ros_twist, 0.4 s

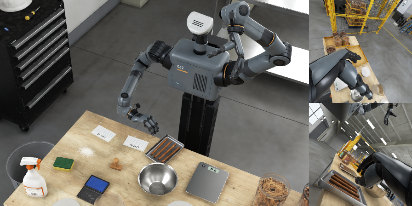R 302 -120 985, 17 73 -66, 16 64 75, 13, tips 17 32 123, 25 61 124, 6 62 124, -14 62 121. L 464 220 1676, 65 -43 -63, -21 -89 40, 96, tips 17 13 122, 29 -106 123, 6 -107 125, -18 -107 121. Camera 1728 506 2653, -67 -30 -68, -44 90 4

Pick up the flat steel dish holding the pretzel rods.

right_twist: {linear: {x: 0.005, y: 0.010, z: -0.019}, angular: {x: -0.04, y: 0.01, z: 0.00}}
right_gripper: {position: 0.013}
right_thumb: {thumb_x: 0.000, thumb_y: 0.000, thumb_z: 0.000}
right_index: {index_x: 0.000, index_y: 0.000, index_z: 0.000}
right_middle: {middle_x: 0.000, middle_y: 0.000, middle_z: 0.000}
right_ring: {ring_x: 0.000, ring_y: 0.000, ring_z: 0.000}
left_twist: {linear: {x: 0.000, y: 0.000, z: 0.000}, angular: {x: 0.00, y: 0.00, z: 0.00}}
left_gripper: {position: 0.096}
left_thumb: {thumb_x: 0.000, thumb_y: 0.000, thumb_z: 0.000}
left_index: {index_x: 0.000, index_y: 0.000, index_z: 0.000}
left_middle: {middle_x: 0.000, middle_y: 0.000, middle_z: 0.000}
left_ring: {ring_x: 0.000, ring_y: 0.000, ring_z: 0.000}
